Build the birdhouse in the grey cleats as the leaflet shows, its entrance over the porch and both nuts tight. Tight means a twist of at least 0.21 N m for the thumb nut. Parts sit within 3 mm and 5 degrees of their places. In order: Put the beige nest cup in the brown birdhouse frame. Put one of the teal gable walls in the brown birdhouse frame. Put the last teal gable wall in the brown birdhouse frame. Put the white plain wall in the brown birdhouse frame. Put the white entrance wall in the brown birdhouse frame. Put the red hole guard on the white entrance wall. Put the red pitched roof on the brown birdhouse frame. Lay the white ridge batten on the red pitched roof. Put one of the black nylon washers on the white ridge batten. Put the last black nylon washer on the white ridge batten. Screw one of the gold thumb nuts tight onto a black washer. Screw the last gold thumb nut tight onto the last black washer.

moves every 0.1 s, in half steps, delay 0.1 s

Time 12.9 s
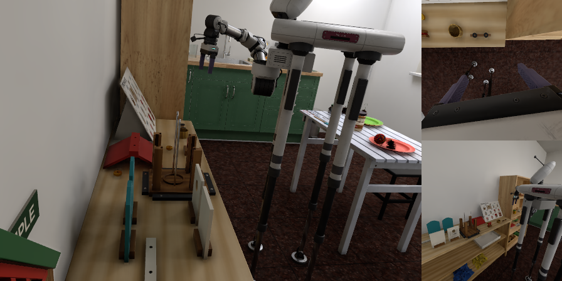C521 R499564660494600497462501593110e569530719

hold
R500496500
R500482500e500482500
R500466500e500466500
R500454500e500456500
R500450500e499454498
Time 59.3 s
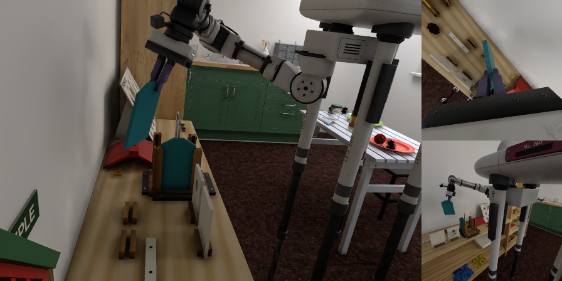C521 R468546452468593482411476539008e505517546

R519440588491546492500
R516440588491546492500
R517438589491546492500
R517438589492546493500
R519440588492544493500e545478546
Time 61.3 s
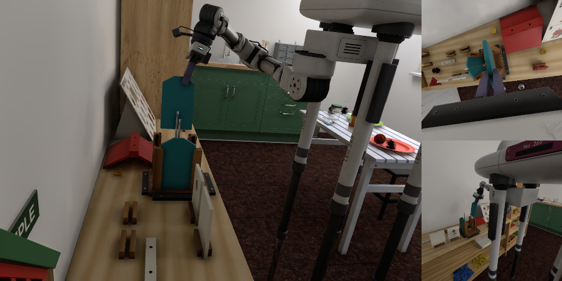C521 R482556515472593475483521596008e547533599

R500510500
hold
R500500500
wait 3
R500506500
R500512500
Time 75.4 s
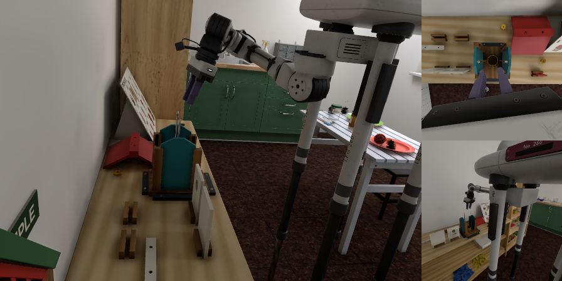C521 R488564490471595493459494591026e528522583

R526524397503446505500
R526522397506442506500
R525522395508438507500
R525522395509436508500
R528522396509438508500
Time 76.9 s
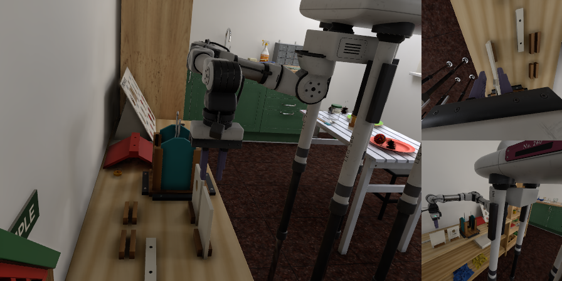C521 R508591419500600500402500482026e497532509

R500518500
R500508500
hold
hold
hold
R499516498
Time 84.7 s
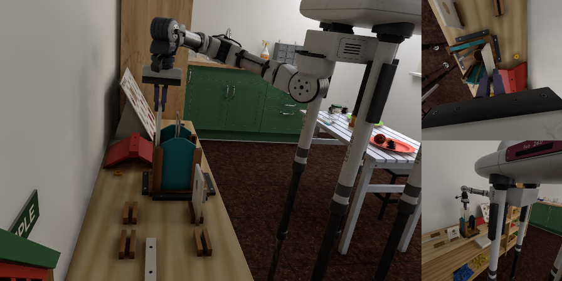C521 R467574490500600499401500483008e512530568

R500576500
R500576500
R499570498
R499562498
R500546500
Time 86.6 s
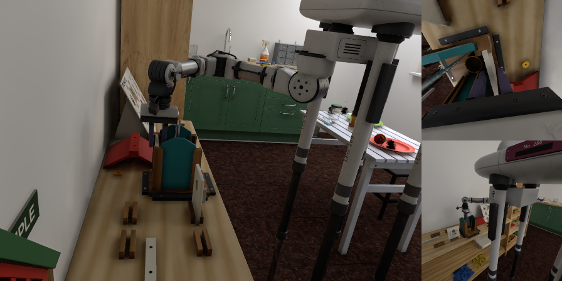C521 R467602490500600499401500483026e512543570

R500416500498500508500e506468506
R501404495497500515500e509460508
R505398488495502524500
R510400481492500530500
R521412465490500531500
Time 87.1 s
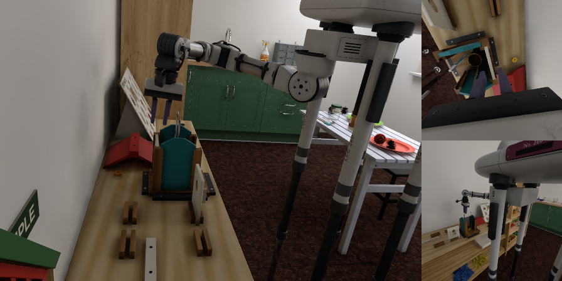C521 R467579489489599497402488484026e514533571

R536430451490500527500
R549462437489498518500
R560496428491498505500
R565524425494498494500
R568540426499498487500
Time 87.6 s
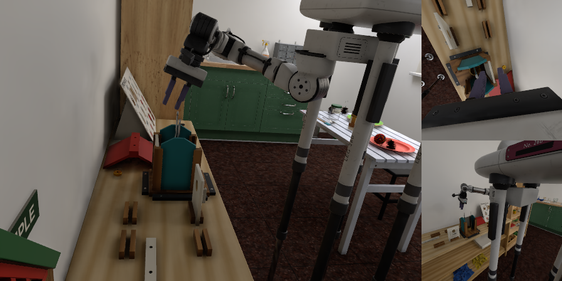C521 R478564474469594488407468485026e514525569

R569550432505498476500
R568556438510498469500
R563564441514498469500
R557568446516500472500e462532418
R541564463512500481500e474534439
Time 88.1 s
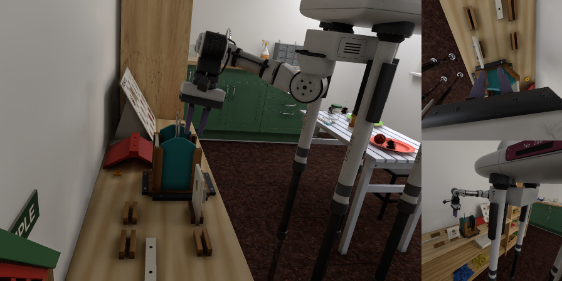C521 R496578456490599494402489482026e503527550

R525556479506500490500
R511542491502500496500
R503530498
R499518498
R500508500
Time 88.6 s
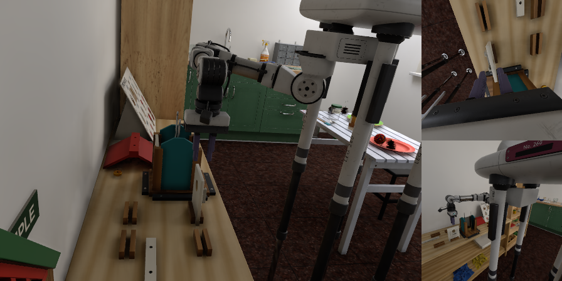C521 R502592450500600500402500482026e499534541

R500502500
hold
hold
R498516501
R498530501499500498500
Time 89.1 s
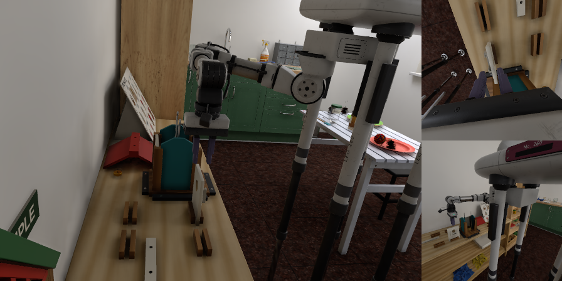C521 R502594450499600500402500482026e499534541

R497532499
R497530499500502500500
R500528500
R502528499500500500500
R500526500
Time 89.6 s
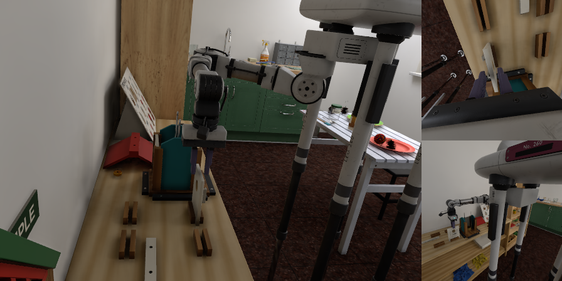C521 R502603450500600500401500483026e498539541

R500524500
R500516500
hold
hold
hold
R500500500500500500474
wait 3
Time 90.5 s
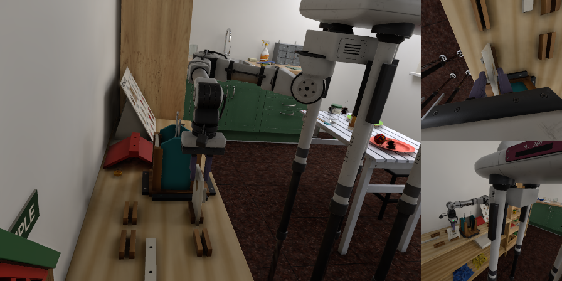C521 R502607450500600500401500483026e498541541

hold
hold
hold
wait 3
R500474500
R500446500
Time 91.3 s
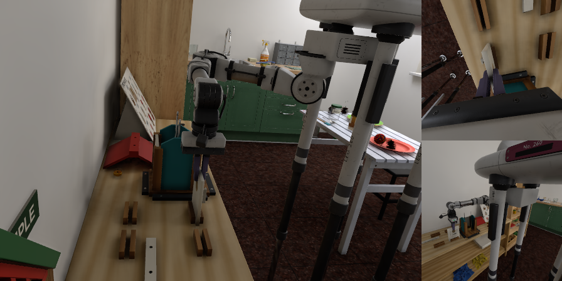C521 R502607450500600500401500483008e498541541

R501422502
R499408503
R498398501498500504500
R498394501495500507500
R496390505489500518500e516450521
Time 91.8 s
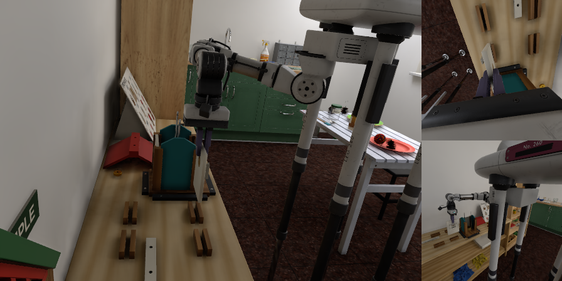C521 R502585450499600499401499483008e500530542

R493390508483500526500
R494392517481500527500
R495394528482500524500
R497400543489500518500
R500410560497502511500
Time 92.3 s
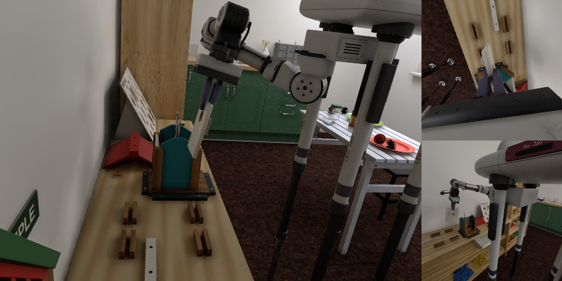C521 R501555454478596484404476485008e507517552

R501426578503502505500
R503444593507502500500
R503468605511502498500
R505492608513502495500e554504573
R506526598514502492500e557508571
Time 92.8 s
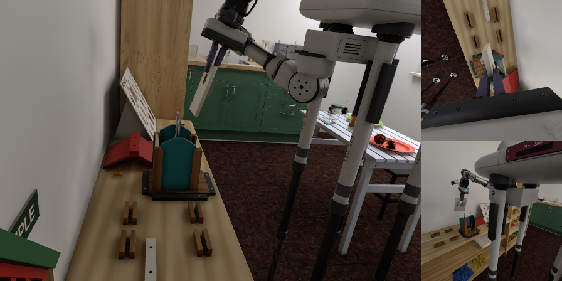C521 R501537476473595487405471485008e518513569

R505558580514500492500e549518562
R503584554509500492500e547512549
R502594531506500494500e534512536
R502580515e514522520
R501558506
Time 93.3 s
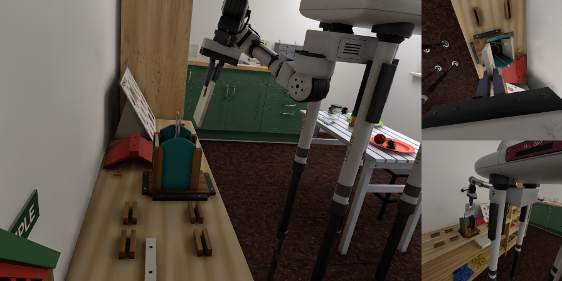C521 R502553495479598496404479483008e531516584

R501542502
R502532499
R500520500
R500510500
hold
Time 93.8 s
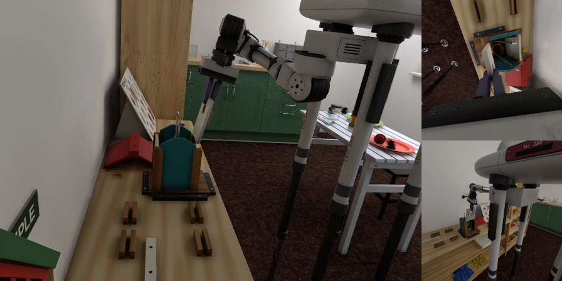C521 R502565496479598497404479483008e531522586

hold
hold
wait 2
R502504499
R502510499498500501500
R502512499
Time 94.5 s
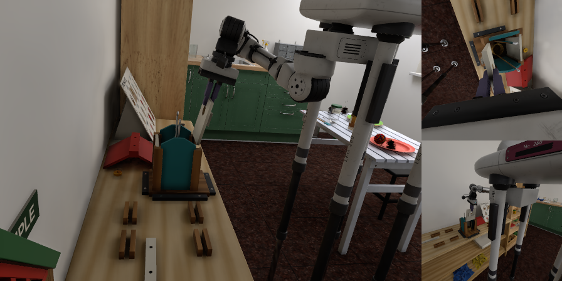C521 R503566496479598496404479483008e531522586

R500508500
R504504500
R507504500501502497500
R494502501502502487500
R478502499504500475500
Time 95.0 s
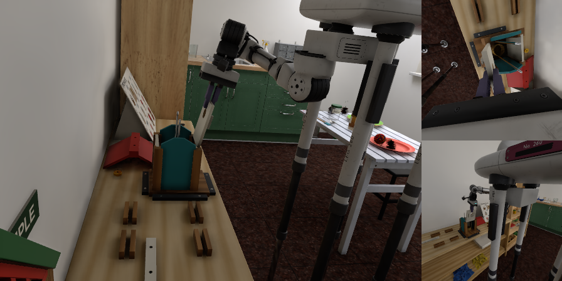C521 R503567495480598496404479484008e531523586

R470504496504500470500
R472506495505500472500
R482504497502500483500
hold
hold
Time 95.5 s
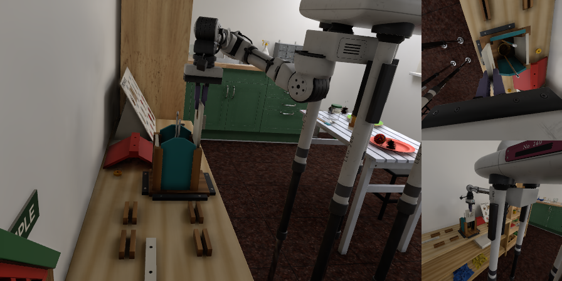C521 R497568495501600499401501483008e524524581

hold
R500524500
R500550500
R500566500
R499572498
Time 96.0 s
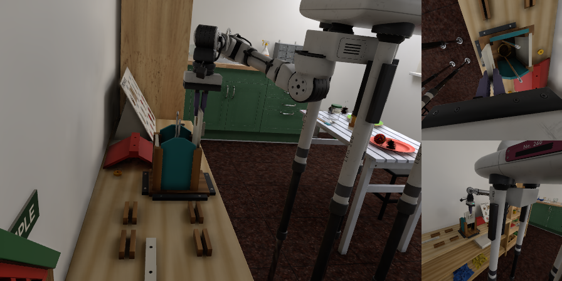C521 R497576495501600499401500483008e524527582

R502574499
R502574499
R499570498
R501562497
R502546499
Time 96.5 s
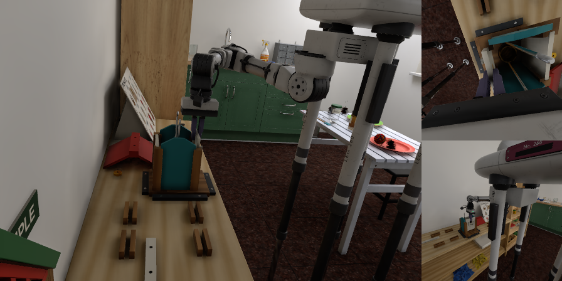C521 R497596495500600499401500483008e523536582

R502530499
hold
R501504497
hold
hold
R502498499497500499518
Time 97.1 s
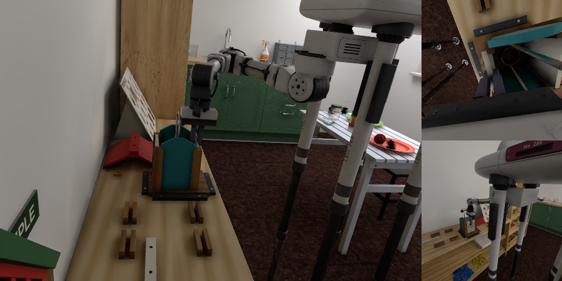C521 R497602495500600500401500483008e522539582

hold
hold
hold
hold
R498500501
hold
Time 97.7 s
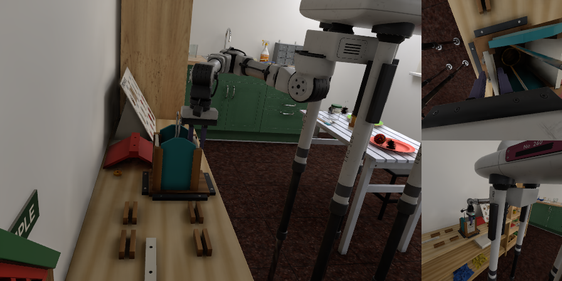C521 R497601495500600499401500483026e523540583

hold
hold
R500472500502502499540
R500440500500500500540
R498414501499494503540e506466503
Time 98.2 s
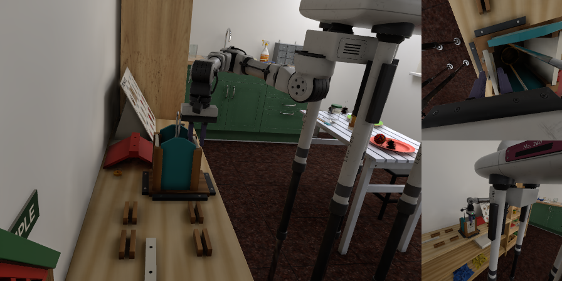C521 R497597495501600499401501484026e523538582

R498400504500488507540
R495396512500482516536
R492398523499474526500
R489410541502468531500
R489430562506464531500
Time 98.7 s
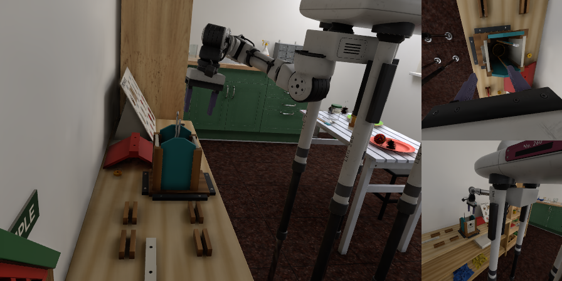C521 R496570498486599496407485467067e528527585

R488464583514458524500
R488498595520452519500
R490526598524444509500
R493544599529440502500
R492554595531438501500
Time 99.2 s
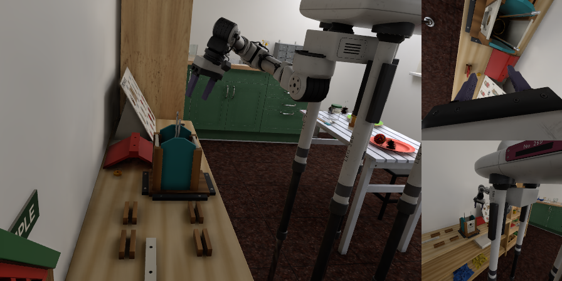C521 R493567522470596500434480427067e548533599

R495558591530438499500
R495562588527440494500
R494566586523442491500
R494570582516448488500
R497574575507454484500
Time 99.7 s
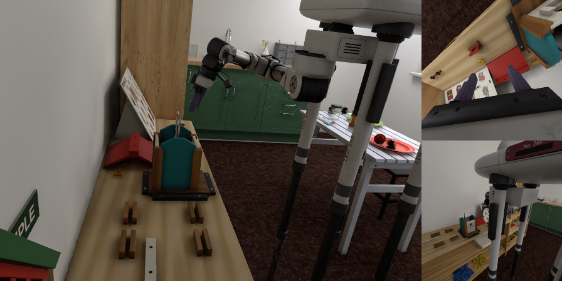C521 R491584547473596506484502401067e568545606

R498578568500460484500
R499582558495466487500
R498578540495476491500e527544498
R500568523498482497500e516540495
R501550509499490498500e510528497
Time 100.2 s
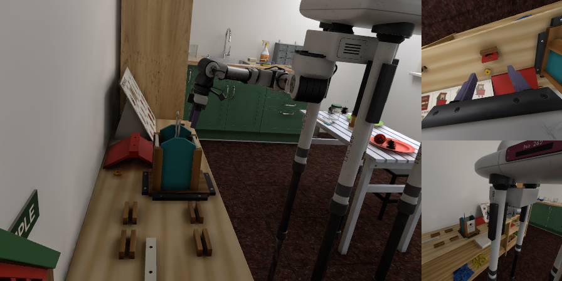C521 R491608562484599497518500402067e580559607

R499532503e503514498
R499516498e499508498
R500508500
hold
hold
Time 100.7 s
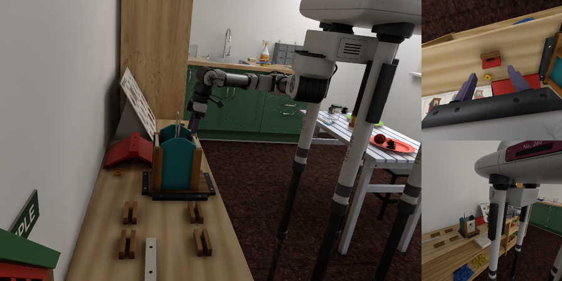C521 R491613563485599497519500402067e581561607

hold
R504518500
R507536500501502502500
R504542500
R502538499500502500500
R501536502
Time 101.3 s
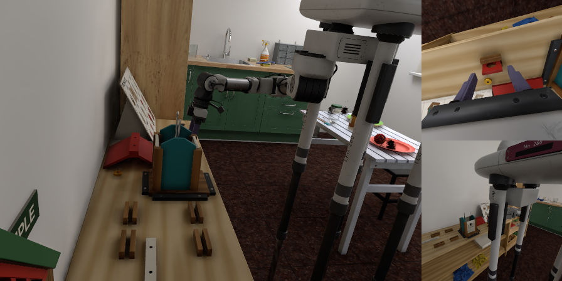C521 R492619563484599497518500402067e582564606

R500532500
R500520500
hold
hold
hold
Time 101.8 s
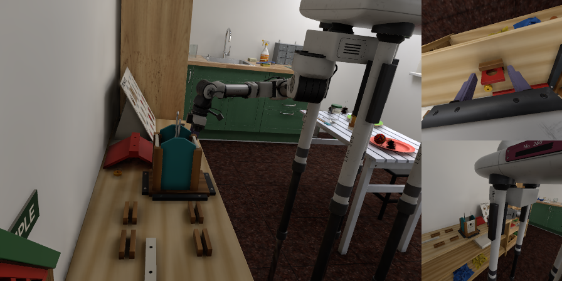C521 R492625563484599497517500401067e583566606

R500500500500500500460
R500500500500500500460
R500500500500500500460
hold
R500500500500500500460
R500500500500500500490
R500500500500500500490
R500500500500500500490
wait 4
R500476500e498494501
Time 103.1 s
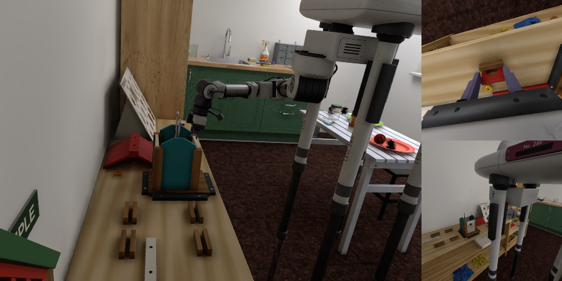C521 R492626563484599497517500401048e583566606

R500450500e498484504
R501428495504500502500e495466507
R503416485507500505500e488460507
R502410471510500510500
R504410459511502512500
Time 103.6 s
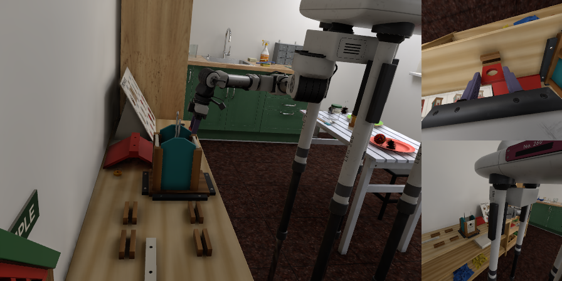C521 R492611562482598500517503402048e581560607

R506416446511502512500
R507422436509500511500
R509428428502500508500e450464497
R511432422498500504500
R511438420494498501500
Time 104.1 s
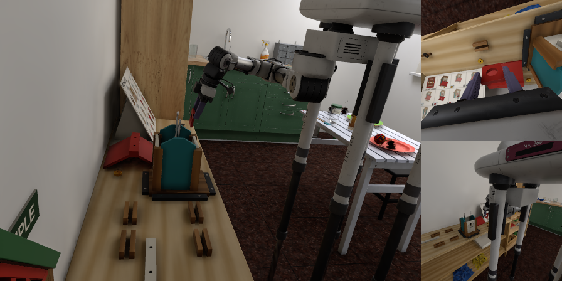C521 R494588546472596509515513402048e571547607

R511444415491498501500
R513448411491498501500
R514452409492498498500
R514460404490498494500
R513472402489498493500
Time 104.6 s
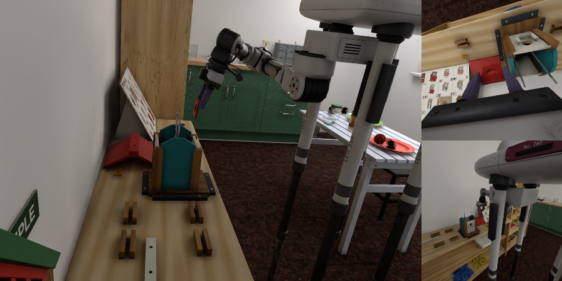C521 R497572522471596502516507402048e552536601

R515496406491500489500
R515520415495500487500e422490448
R513552435499500487500e434514457
R510576457500500488500e454528469
R506578478500500493500
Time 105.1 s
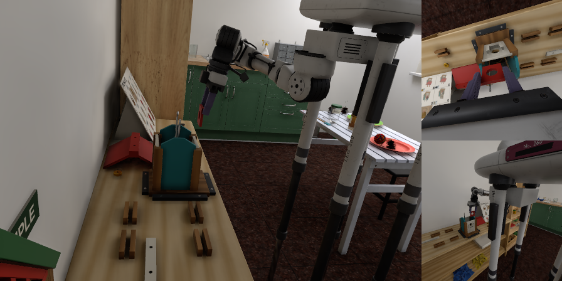C521 R501574499481598497516500401048e530532588

R504568491
R501552497
R500536500500498500500
R500520500
R500510500
